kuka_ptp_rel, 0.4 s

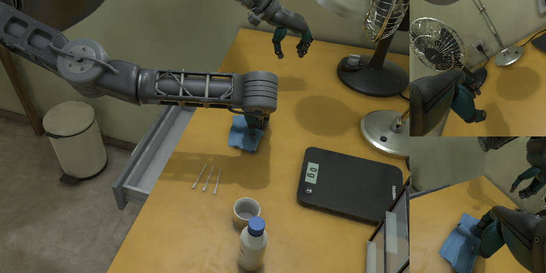R joints 74 4 -62 31 95 -84 -86, 657 -35 919, 5 1 -100, -27 96 -1, 30, tips 15 24 124, 21 69 126, 4 69 125, -13 70 122. L joints 66 26 -58 89 20 -101 69, 664 182 1023, 9 13 -99, -86 -49 -14, 37, tips 15 -20 124, 21 -73 126, 4 -73 126, -12 -73 122. Torso joints 332. Base. Camera 865 -679 1561, -34 62 -71, 88 48 0

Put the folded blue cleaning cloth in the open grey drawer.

R: PTP_REL {A1 0.11, A2 0.09, A3 0.04, A4 0.21, A5 0.01, A6 -0.13, A7 0.20}
R: GRIP(31.9)
R: SET_thumb({thumb_x 0.0, thumb_y 1.1, thumb_z 0.3})
R: SET_ring({ring_x 0.4, ring_y 0.0, ring_z -1.0})
L: GRIP(37.5)
